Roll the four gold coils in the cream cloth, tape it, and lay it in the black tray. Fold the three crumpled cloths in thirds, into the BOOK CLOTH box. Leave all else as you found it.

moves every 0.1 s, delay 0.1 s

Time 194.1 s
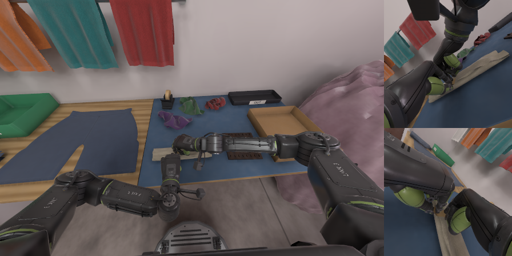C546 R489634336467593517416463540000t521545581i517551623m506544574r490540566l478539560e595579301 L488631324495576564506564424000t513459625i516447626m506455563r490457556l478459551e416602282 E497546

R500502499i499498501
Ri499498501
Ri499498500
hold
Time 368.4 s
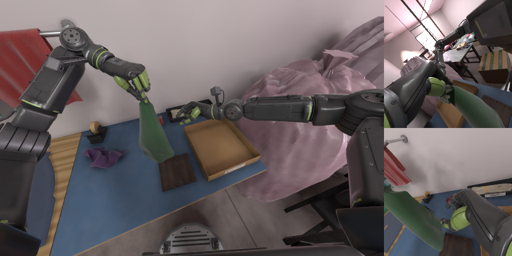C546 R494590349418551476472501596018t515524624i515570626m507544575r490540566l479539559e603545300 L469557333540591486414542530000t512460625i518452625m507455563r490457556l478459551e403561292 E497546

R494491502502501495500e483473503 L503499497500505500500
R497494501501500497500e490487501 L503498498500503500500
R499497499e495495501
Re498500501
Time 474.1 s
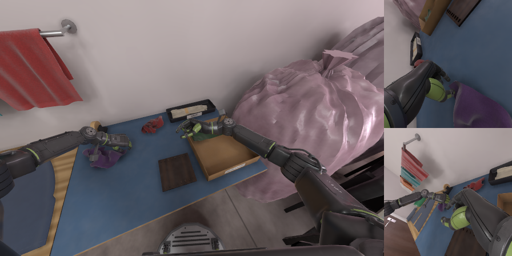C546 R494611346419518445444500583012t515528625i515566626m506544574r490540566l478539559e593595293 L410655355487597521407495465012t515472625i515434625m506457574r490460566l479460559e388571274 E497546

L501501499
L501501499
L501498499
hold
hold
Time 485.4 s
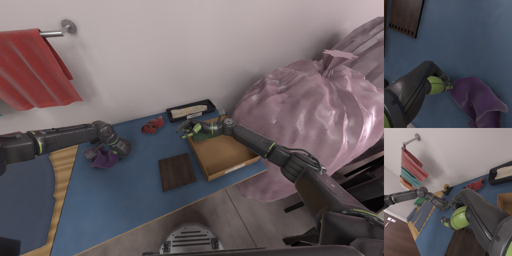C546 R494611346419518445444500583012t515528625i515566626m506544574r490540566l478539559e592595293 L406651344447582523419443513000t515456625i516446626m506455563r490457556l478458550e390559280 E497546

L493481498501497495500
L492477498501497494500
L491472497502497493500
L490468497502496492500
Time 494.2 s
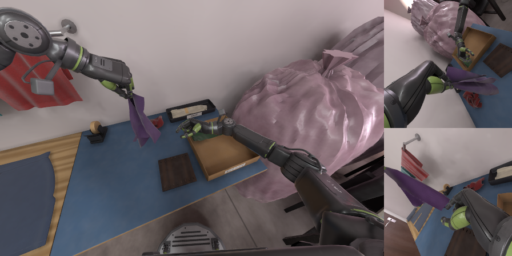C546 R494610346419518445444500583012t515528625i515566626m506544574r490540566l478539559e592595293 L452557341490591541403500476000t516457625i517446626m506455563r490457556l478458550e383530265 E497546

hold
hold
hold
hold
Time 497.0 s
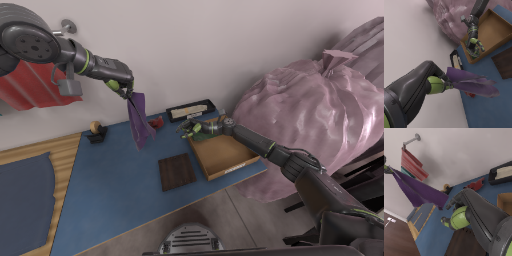C546 R494611346419518445444500583012t515528625i515566626m506544574r490540566l478539559e592595293 L451557341478592534420503441000t516456625i516446626m506455563r490457556l478458550e384527265 E497546

L500499499500484499500
L500499499499483499500
L500498499499483499500
L500499499500483499500
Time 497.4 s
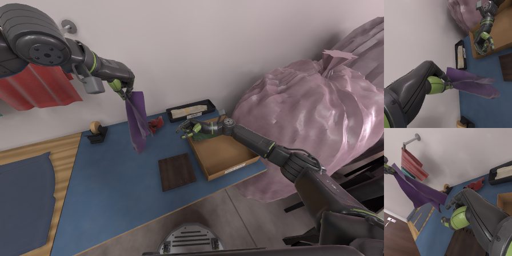C546 R494611346419518445444500583012t515528625i515566626m506544574r490540566l478539559e592595293 L450557341473593527437504422000t516456625i516446626m506455563r490457556l478458550e386523266 E497546

L500499499500483499500
L500498499500483498500e510489506
L499498500500483498500
L499499500500483499500
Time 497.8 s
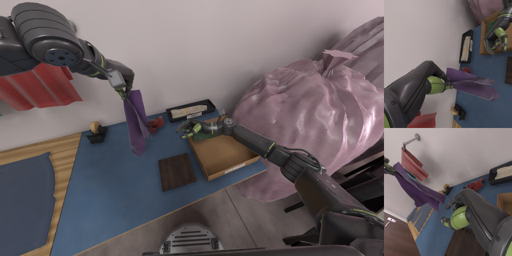C546 R494611346419518445444500583012t515528625i515566626m506544574r490540566l478539559e592595293 L450557341470593519458505409000t516456625i516446626m506455563r490457556l478458550e389519268 E497546

L499499500499483499500
L500498499499483499500
L500498499500483499500
L499499499500483499500e513489507
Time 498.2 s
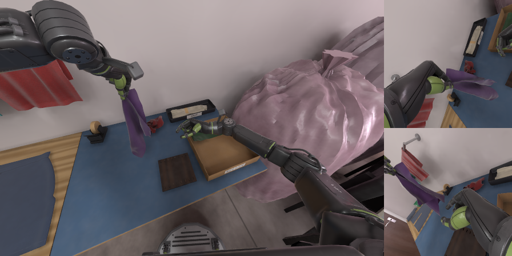C546 R494611346419518445444500583012t515528625i515566626m506544574r490540566l478539559e592595293 L449557341468594510483505402000t517456625i516446626m506455563r490457556l478458550e394516271 E497546

L499499499500483498500
L499498499500483498500
L499499500499483499500
L499499500499483499500
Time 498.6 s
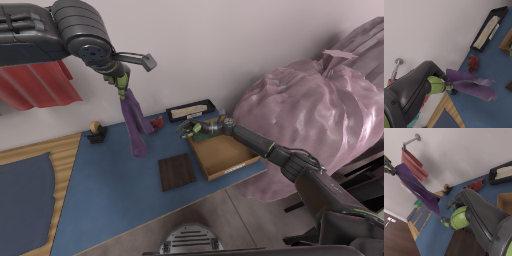C546 R494611346419518445444500583012t515528625i515566626m506544574r490540566l478539559e592595293 L448557340469595502509505400000t517456625i516446626m506455563r490457556l478458550e399512274 E497546

L499499500500484499500
L499499499500484499500
L498499499499483499500
L498499499499483498500
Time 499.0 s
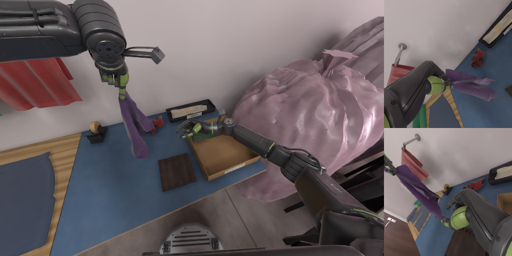C546 R494611346419518445444500583012t515528625i515566626m506544574r490540566l478539559e592595293 L448557340472596493533503406000t517456625i516446626m506455563r490457556l478458550e404510278 E497546

L499499499500484498500e512495506
L499498499500485499500
L499498499500487499500
L499499499500489499500
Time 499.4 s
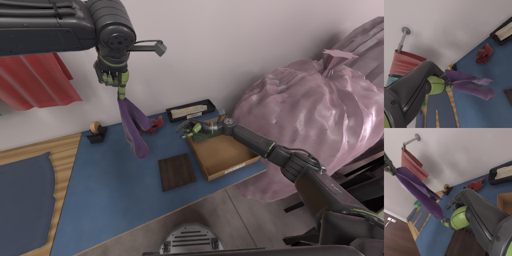C546 R494611346419518445444500583012t515528625i515566626m506544574r490540566l478539559e592595293 L447557340477596487554501416000t517455625i516445626m506455563r490457556l478458550e409508280 E497546

L499499499500491499500
L499499499500493500500
L500499499500496500500
L500499499500498500500
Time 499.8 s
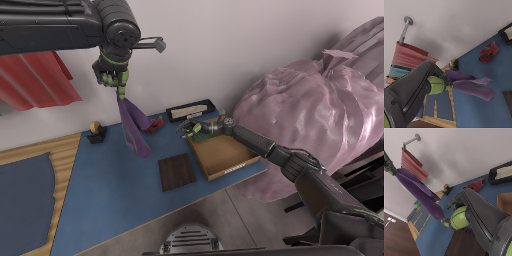C546 R494611346419518445444500583012t515528625i515566626m506544574r490540566l478539559e592595293 L447557340480597484564501423000t517455625i516445626m506455563r490457556l478458550e412507282 E497546

L500499498500499500500
L500499498
hold
hold
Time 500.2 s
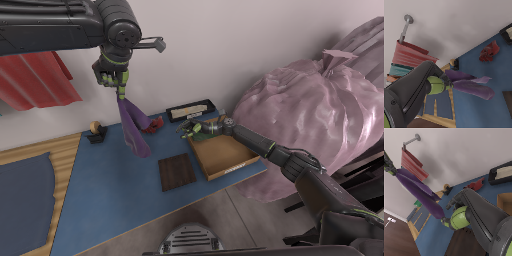C546 R494611346419518445444500583012t515528625i515566626m506544574r490540566l478539559e592595293 L447557340480597483565501424000t517455625i516445626m506455563r490457556l478458550e412507282 E497546

hold
hold
L499499499
hold
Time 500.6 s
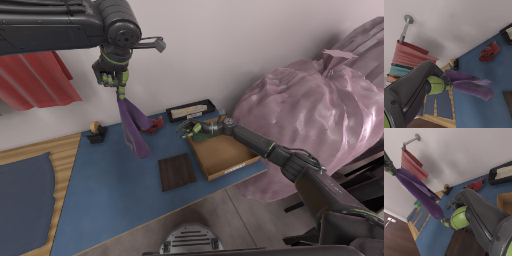C546 R494611346418518445444500583012t515528625i515566626m506544574r490540566l478539559e592595293 L447557340480597484565501424000t517455625i516445626m506455563r490457556l478458550e412507282 E497546

hold
hold
hold
hold
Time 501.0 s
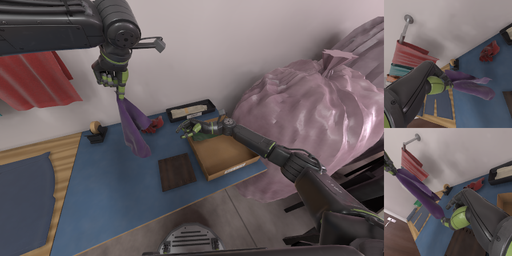C546 R494611346419518445444500583012t515528625i515566626m506544574r490540566l478539559e592595293 L447557340480597484565501424000t517455625i516445626m506455563r490457556l478458550e412508282 E497546

hold
hold
hold
hold
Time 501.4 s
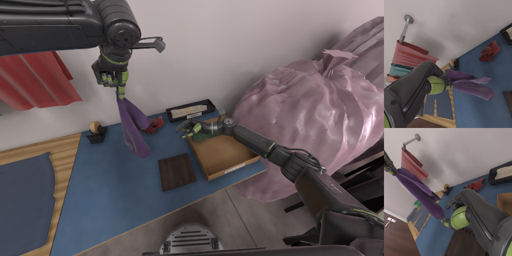C546 R494611346419518445444500583012t515528625i515566626m506544574r490540566l478539559e592595293 L447557340480597484565501424000t517455625i516445626m506455563r490457556l478458550e412508282 E497546

hold
hold
hold
hold
R498495501500500499500
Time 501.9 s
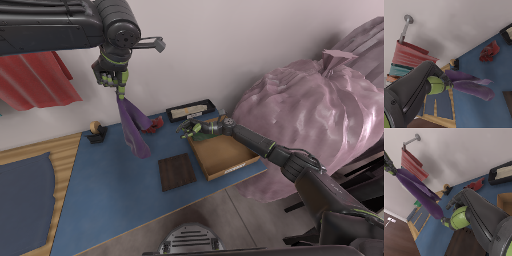C546 R494611346419518445444500583012t515528625i515566626m506544574r490540566l478539559e592595293 L447557340480597484565501424000t517455625i516445626m506455563r490457556l478458550e412508282 E497546

R496490504501501497500e498494505
R491482508501501493500e496488510
R487475511502501491500e494478517
R483471512502502489500
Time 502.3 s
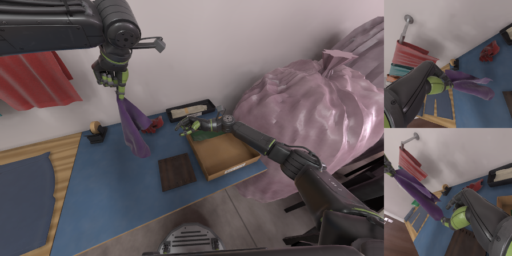C546 R492607348419522446445502583012t515528625i515566626m506544574r490540566l478539559e591592295 L447557340480597484565501424000t517455625i516445626m506455563r490457556l478458550e412508282 E497546

R481472512502503488500
R480475510502502489500
R480478508502502489500
R480482505502502490500
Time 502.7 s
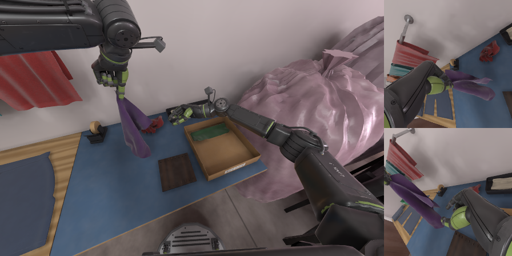C546 R484596354422536449448509585012t515528625i515566626m506544574r490540566l478539559e588578304 L447557340480597484565501424000t517455625i516445626m506455563r490457556l478458550e412507282 E497546

R481485503502501492500
R481489501502501494500
R481491499501501495500
R482494496501501497500
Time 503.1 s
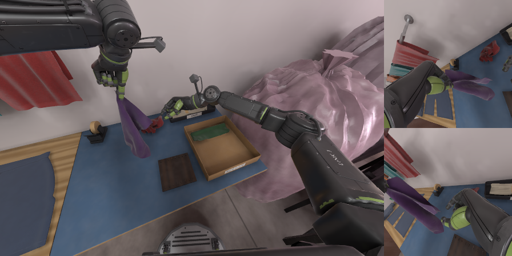C546 R476590356426547451451513586012t515528625i515566626m506544574r490540566l478539559e581567309 L447557340480597484565501424000t517455625i516445626m506455563r490457556l478458550e412507282 E497546

R482497494
R483502491e487496504
R483506489500500500500
R484510487
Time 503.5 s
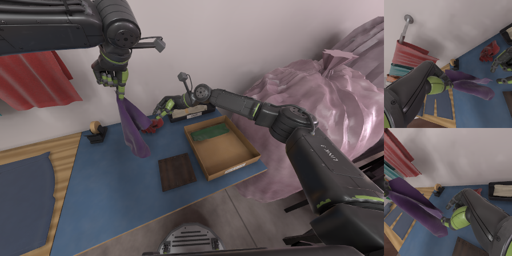C546 R468590354427549452452514587012t515528624i515566626m506544574r490540566l478539559e576564311 L447557340480597484565501424000t517455625i516445626m506455563r490457556l478458550e412507282 E497546

R486512487
R490509490
R494505493
hold
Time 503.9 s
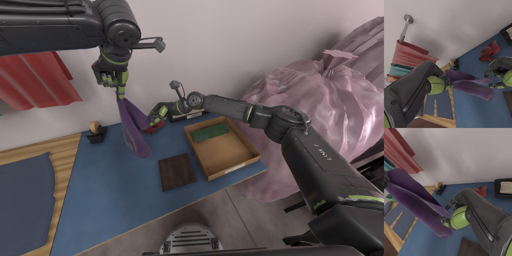C546 R462595350427549452452514587012t515528625i515566626m506544574r490540566l478539559e573565312 L447557340480597484565501424000t517455625i516445626m506455563r490457556l478458550e412508282 E497546

R501500498
hold
hold
Rt500505500i500495500
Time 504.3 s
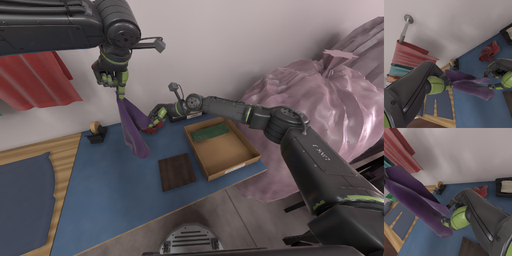C546 R461596349427549452452514587012t515528625i515566626m506544574r490540566l478539559e573565312 L447557340480597484565501424000t517455625i516445626m506455563r490457556l478458550e412508282 E497546

hold
Rt500505500i500494500
Rt500505500i501494500
Rt500505500i501494500
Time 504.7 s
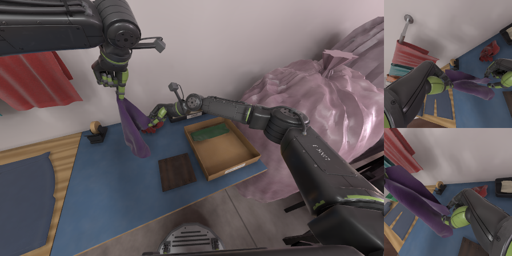C546 R461596349427549452452514587004t515533625i515561626m506544574r490540566l478539559e573565312 L447557340480597484565501424000t517455625i516445626m506455563r490457556l478458550e412508282 E497546

Rt500505500i501494500
Rt500505500i501494500
Rt500505500i501494500
Rt500505500i501494499
